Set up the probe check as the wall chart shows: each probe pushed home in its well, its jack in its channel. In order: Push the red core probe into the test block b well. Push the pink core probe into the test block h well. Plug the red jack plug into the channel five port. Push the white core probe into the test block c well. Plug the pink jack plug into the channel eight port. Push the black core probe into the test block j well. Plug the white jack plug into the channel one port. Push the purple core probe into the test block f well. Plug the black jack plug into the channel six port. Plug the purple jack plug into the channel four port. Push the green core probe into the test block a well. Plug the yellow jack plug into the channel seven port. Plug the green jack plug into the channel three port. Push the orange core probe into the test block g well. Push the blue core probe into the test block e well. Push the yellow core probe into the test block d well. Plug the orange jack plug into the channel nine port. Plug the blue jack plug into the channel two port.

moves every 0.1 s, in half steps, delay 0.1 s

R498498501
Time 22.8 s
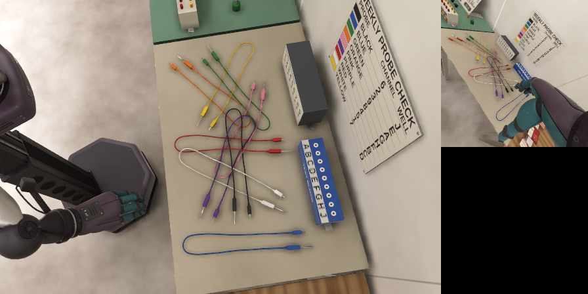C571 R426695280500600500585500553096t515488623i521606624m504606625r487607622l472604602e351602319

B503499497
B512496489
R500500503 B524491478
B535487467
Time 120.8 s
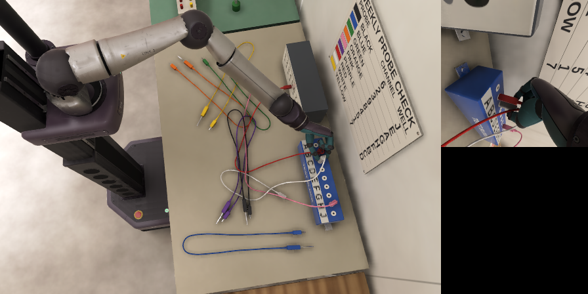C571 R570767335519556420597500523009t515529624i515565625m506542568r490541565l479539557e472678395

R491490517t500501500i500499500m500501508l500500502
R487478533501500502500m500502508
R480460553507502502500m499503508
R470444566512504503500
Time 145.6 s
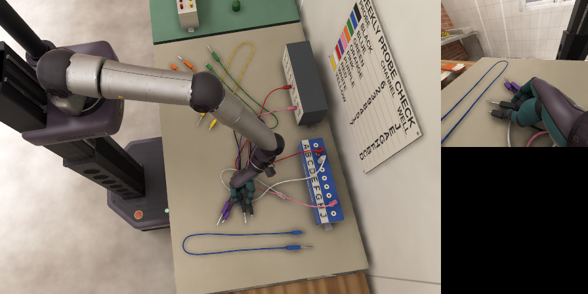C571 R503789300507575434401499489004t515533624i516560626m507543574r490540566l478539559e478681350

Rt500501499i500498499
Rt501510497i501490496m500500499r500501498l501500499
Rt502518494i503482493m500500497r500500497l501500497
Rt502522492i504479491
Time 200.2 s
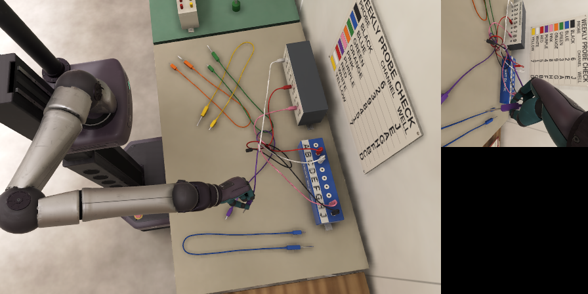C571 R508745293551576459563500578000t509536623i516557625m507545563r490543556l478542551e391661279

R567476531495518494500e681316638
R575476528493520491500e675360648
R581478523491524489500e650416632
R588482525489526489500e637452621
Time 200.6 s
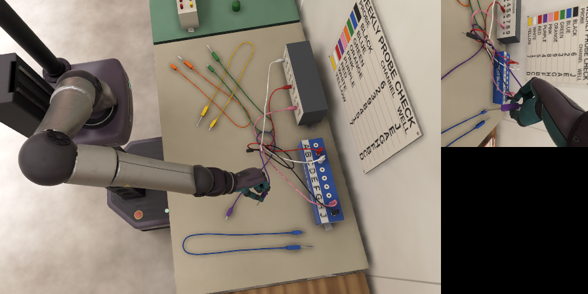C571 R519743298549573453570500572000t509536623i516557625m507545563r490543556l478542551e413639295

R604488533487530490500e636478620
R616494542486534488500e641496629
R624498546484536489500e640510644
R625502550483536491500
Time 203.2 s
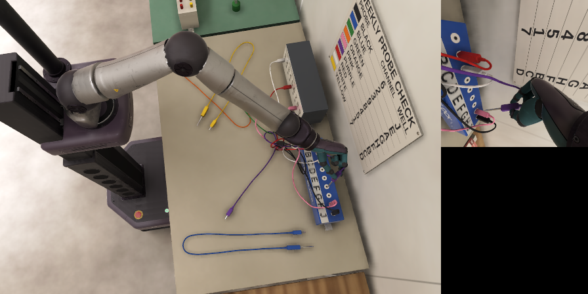C571 R574747314529556422594500535000t509536623i516557625m507545563r490543556l478542551e471656360

R498510497513500487500
R499510498515500486500
R497510500513500485500
R498510501513500485500
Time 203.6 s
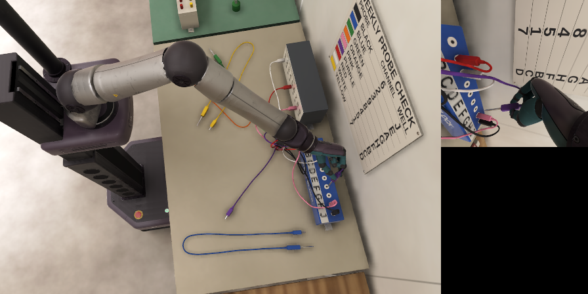C571 R574749314533559426594492534000t509536623i516557625m507545563r490543556l478542551e470656354

R498510501513500485500
R497512500514500482500
R486518488520500474500
R477524480528500468500
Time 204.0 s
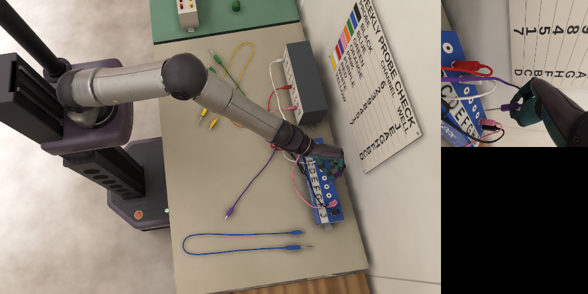C571 R574752314539562432592478533000t509536623i516557625m507545563r490543556l478542551e470657344

R478524482526500472500
R487520490
R494512499
hold
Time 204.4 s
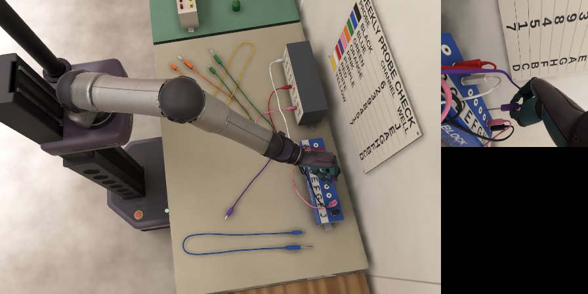C571 R572755312547564439588463529000t509535623i516557625m507545563r490543556l478542551e468660335

hold
R497498500
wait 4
R498498501
hold
hold
R500498503497500502500
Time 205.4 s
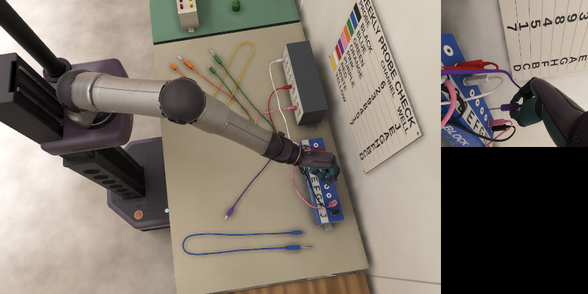C571 R572756312547564439588463529000t509535623i516557625m507545563r490543556l478542551e469661334

R501500504495500504500
R502502503
R500506500
R499508498
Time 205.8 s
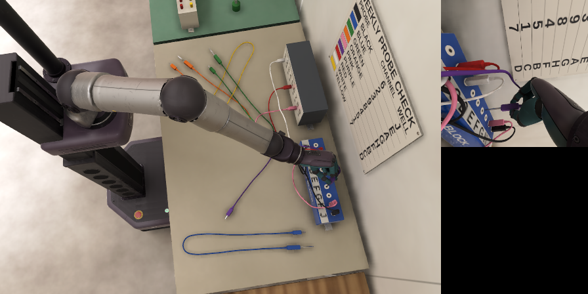C571 R572756312546563438589465530000t509535623i516557625m507545563r490543556l478542551e469661335

R499508498
R500506500
hold
hold
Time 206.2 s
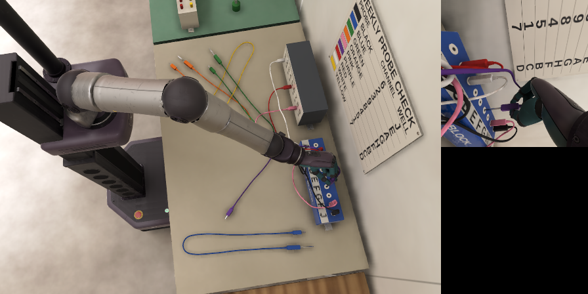C571 R573758312546563438589465530000t509535623i516557625m507545563r490543556l478542551e470663335

hold
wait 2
R498498501499500508500
R498498501497500515500
R500498500496500521500
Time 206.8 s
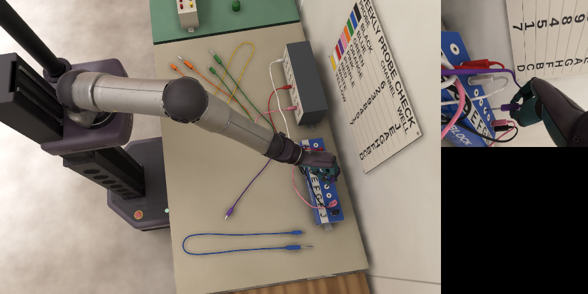C571 R573758312544564438590467530000t509535623i516557625m507545563r490543556l478542551e470662337

R500500500496500524500
R500500500494500525500
R498500501493498523500
R498500501493500523500
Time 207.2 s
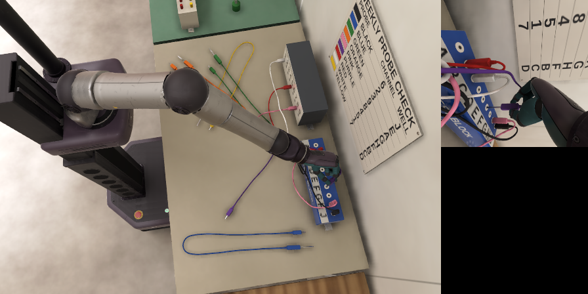C571 R573758312537567436593479531001t511535623i516557625m507545563r490543556l478542551e470660341

R498500501492500522500
R498502501490500523500
R500500503490500520500
R500498503494500515500
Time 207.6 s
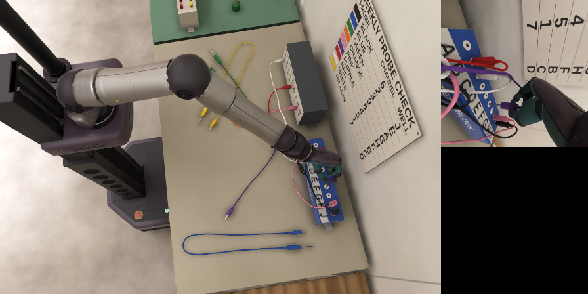C571 R573759312527568432594494532001t513535624i516557625m507545563r490543556l478542551e473661353

R498496501496500508500
hold
R496498498
hold
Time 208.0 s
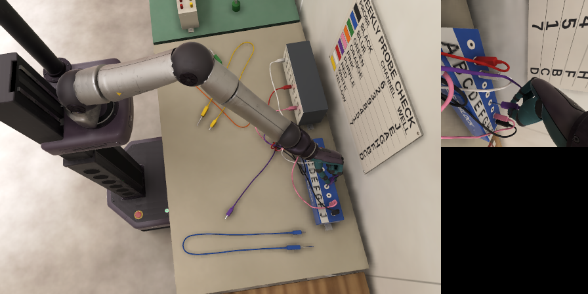C571 R573759312524568431595500532001t514535624i516557625m507544562r490543556l478542551e473661358

hold
R495506496502500503500
R494512495505500504500t505534483i507465481
R492520493t506536482i508463479
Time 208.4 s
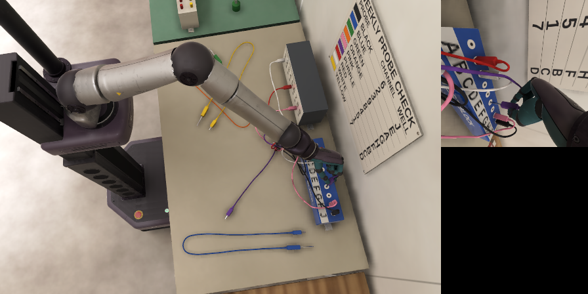C571 R573759312524569431595500533001t514535624i516557625m507544562r490543556l478542551e473662358

R491526495t506537481i508463478e505514486
R492532496e507520487
R490536497e507522489
R490540497e508524491
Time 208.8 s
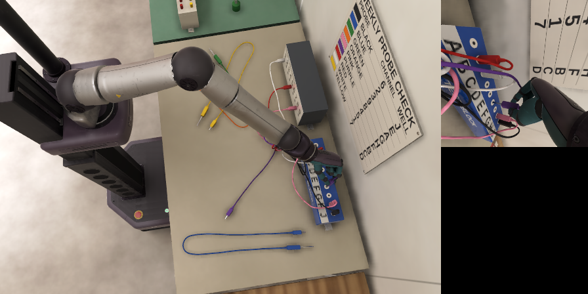C571 R573761312524569432595499533000t513536624i516558626m507545563r490543556l478542551e474663354

R489546499e509528493
R492544499e509528495
R491540502i509461477e509526498
R491534502e507522499
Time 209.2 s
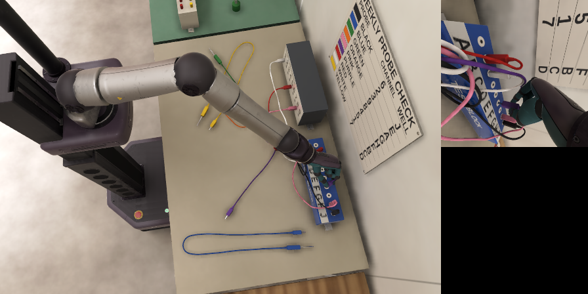C571 R573766311524569432595499532000t513537623i516559626m507545563r490543556l478542551e475666353

R491528502e506518501
Re504514502
hold
hold
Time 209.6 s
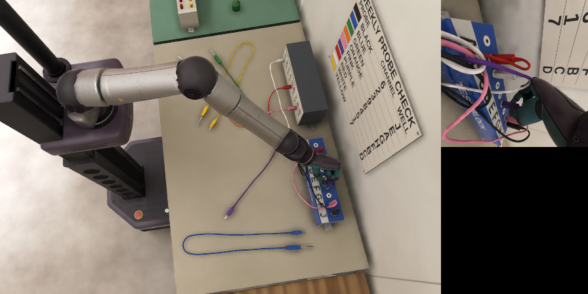C571 R573768311524569432595499533000t513537623i516559626m507545563r490543556l478542551e475668352

hold
hold
hold
hold
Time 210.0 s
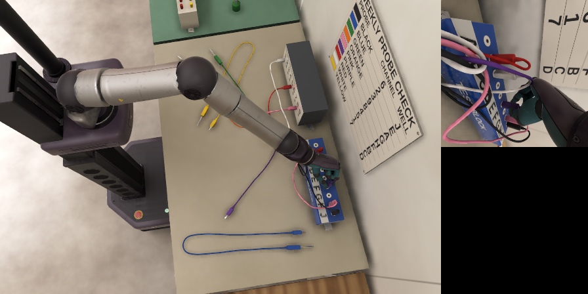C571 R573768311524570432595499533000t513537623i516559626m507545563r490543556l478542551e475668352

hold
hold
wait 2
R494508502501500504500t507533484i508464480m500500501r500500501l500500501
R496504501t504518493i504479491m500499505r500499502l501498502
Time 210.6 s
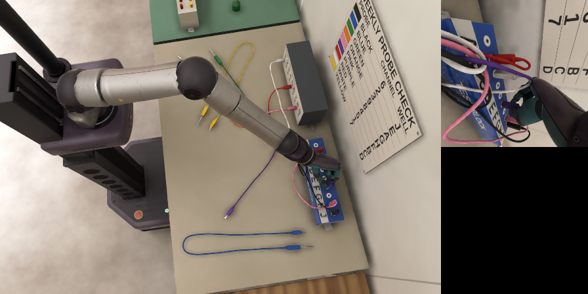C571 R573768311524570432595499533000t513537623i516559626m507545563r490543556l478542551e475668352

R497500502t503500499i501498498m500499510r500499505l501497505
R498498501t502494501i499505500r500498505l501498507
R500498503t502493501i498505499m499501507
R501496504t501493501i499504499m499502506r500500502
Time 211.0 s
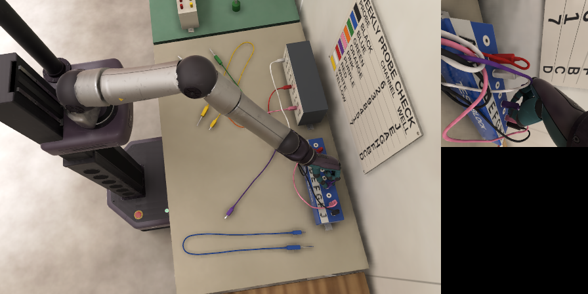C571 R573768311523570433595500532002t514535623i516561626m507542570r490542560l479539556e475668353

R499492508t500497500m499502506r500500502l500500502
R497490512r500500502
R494480522t500501500i499502501m500502504r500500502
R492468532m500503504r500500502
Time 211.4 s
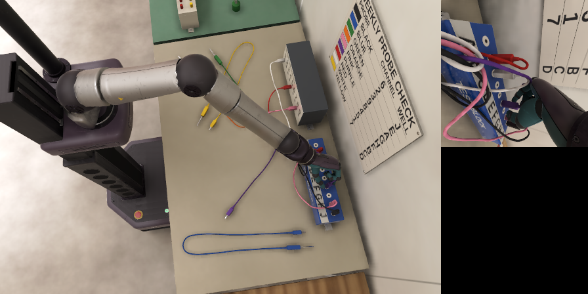C571 R572767311523570433595500532009t515529624i515565625m506542574r490541564l479539559e475666354

R489454544m500503503
R480442553i500499500r500499501
R474430558501498502500m500500499r500499501
R462422552504496502500m500500498e462420527
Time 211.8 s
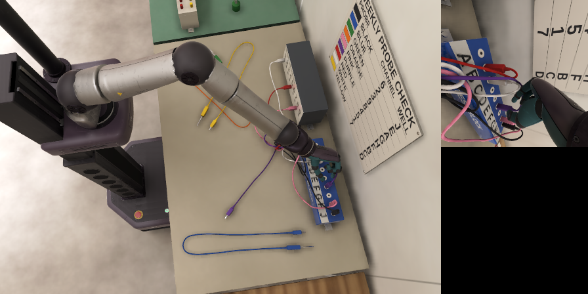C571 R571762317523570433595500533010t515530624i515565625m506545578r490541565l479539560e473661360

R445418533508488504500i500499500m500499498
R425414515512480506500
R408412496520470510500m500499499
R398412486523462513500m500499499
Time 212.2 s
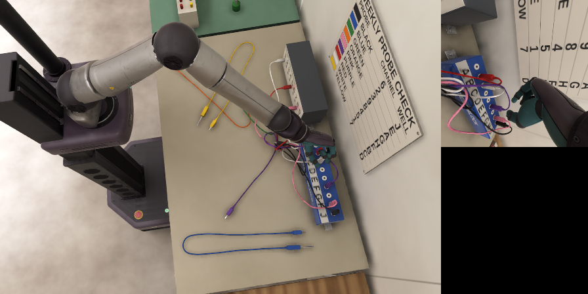C571 R563749324525573437593501538009t515530624i515564625m506544576r490540566l479539560e465645357

R393422477528460516500
R395438473532458521500
R399460467536458527500
R399480462543456535500
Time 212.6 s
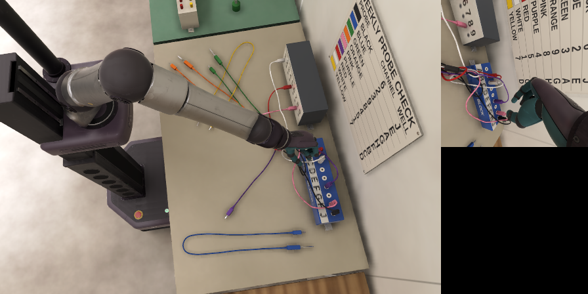C571 R545736322530585457581502559009t515530624i515564625m506544575r490540566l479539560e440631323

R400498459546456543500
R401510458547454547500
R407516461544456550500
R413516463540460548500
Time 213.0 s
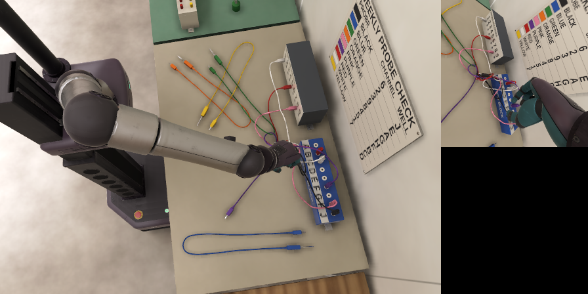C571 R528736317515598486562502578009t515530624i515564625m506544575r490540566l479539560e433637308

R427514471530468542500
R444510477520476532500
R465506487512484521500
R482504493507492512500
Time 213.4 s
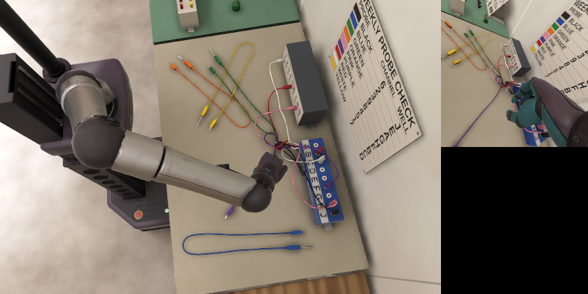C571 R516739313494600503547500588009t515530624i515563625m506544575r490540566l479539560e435644303

R492502499
hold
hold
hold
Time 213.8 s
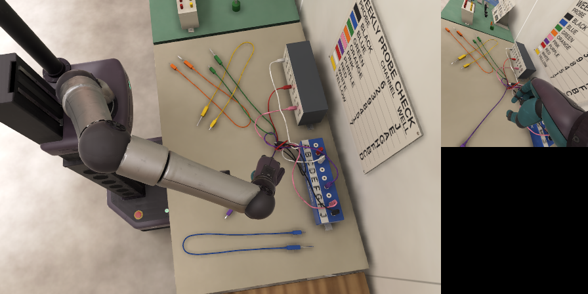C571 R515739312490599505545500589009t515530624i515564625m506544575r490540566l479539560e436645303

hold
hold
R497500502
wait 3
R500502513496500495500
R504506528495500491500
R509514554491500482500
R514520577486500473500
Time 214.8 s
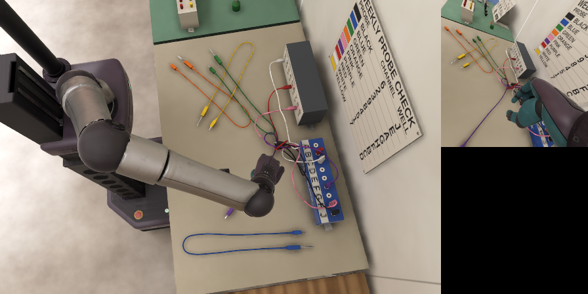C571 R515740314492600504545500589009t515530624i515564625m506544575r490540566l479539560e436644303

R517528601482500463500
R520532614481500459500
R522536620480500458500
R522538617480500458500
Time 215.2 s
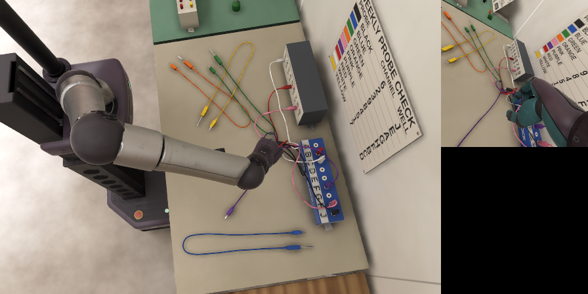C571 R519745328510599495545500589009t515530624i515563625m506544575r490540566l479539560e434640306

R524540606481500462500
R527544588484500467500
R533546563490500477500
R538550539495500486500
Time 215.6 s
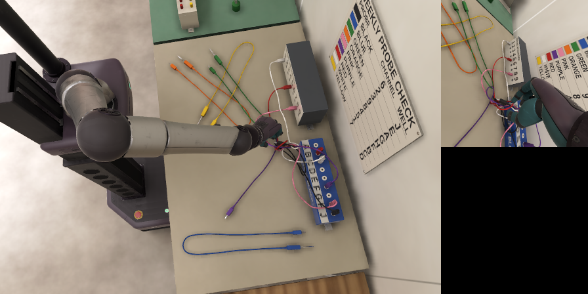C571 R525752347533593483545500589009t515530624i515563625m506544575r490540566l479539560e440644307

R539548521
R535546509
R526534505
R517524502499500498500
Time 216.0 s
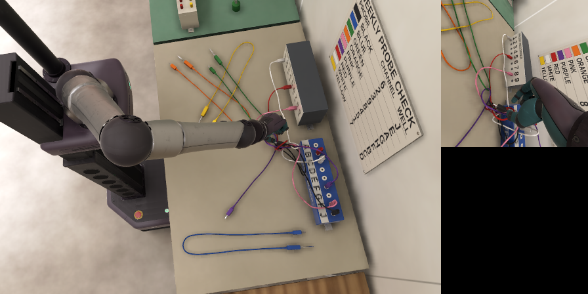C571 R532760350536591482545500589009t515530624i515563625m506544575r490540566l479539560e446651307

R508512501
hold
hold
R498500501
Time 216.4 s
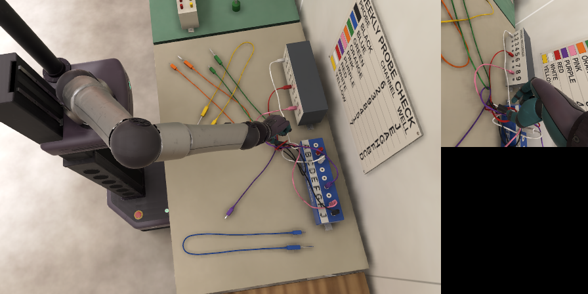C571 R534763350537591481545500589009t515530624i515563625m506544575r490540566l479539560e448653307

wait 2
R500504500
R502512499
R506526498501500502500
R509534495
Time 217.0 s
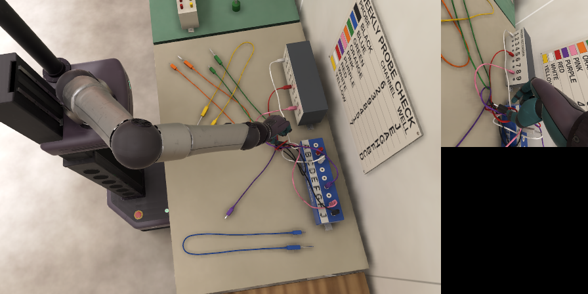C571 R534764350537591481545500589009t515530624i515563625m506544575r490540566l479539560e449655306

R511538494
R511536494
R509528495
R506518498
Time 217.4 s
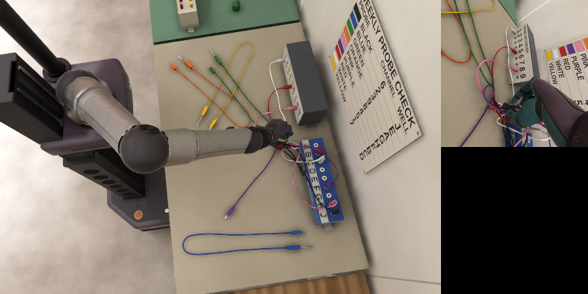C571 R536770350536592482545500589009t515530624i515563625m506544575r490540566l479539560e451659305

hold
hold
hold
hold
Rt500505500i501495500
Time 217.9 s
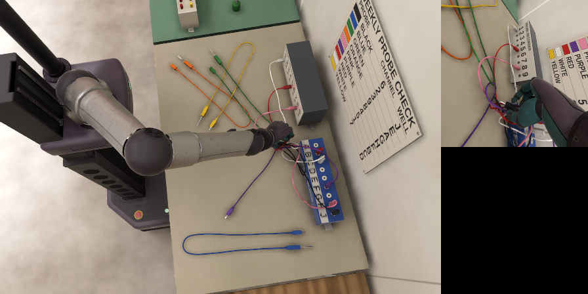C571 R537772349536592482545500589009t515530624i515563625m506544575r490540566l479539560e452662305

hold
Rt500505500i501495500
Ri500497500
Rt501506498i501493498m500500499r500500499l500500499
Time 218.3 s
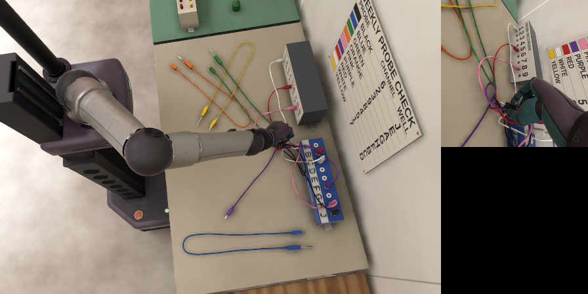C571 R537772349536592482545500589003t515533625i516560626m506544575r490540566l479539560e452662305

Rt501513496i502486495m500500497r500500497l501500497
Rt502519493i503482492
Rm500500497r500500497l501501497
Rt502520493i503483493m500500497r500500497l501500497
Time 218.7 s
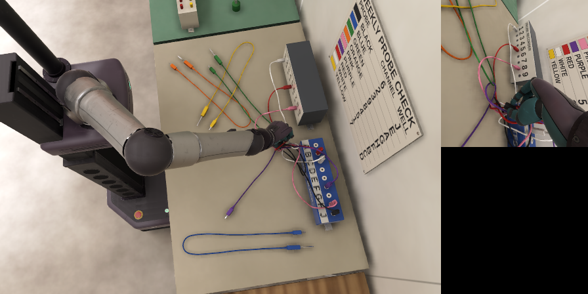C571 R537772349536592482545500589001t515535624i516557625m506544572r490540563l479539557e452662305

Rm500500497
Rt502519493m500500497r500500497l500500498
Rm500500497r500500497l500500498
hold
Ri503482493m500500497r500501498l500501498
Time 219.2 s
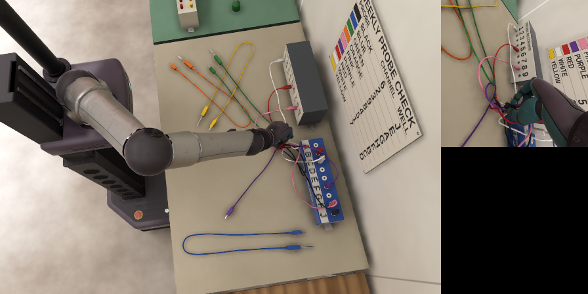C571 R537772349536592482545500589001t515535624i516558625m506544567r491540559l479539553e452662305

hold
Rm500500497
Rr499501499l500501499
hold
R497500500501500502500m500501498r499501499l500501499
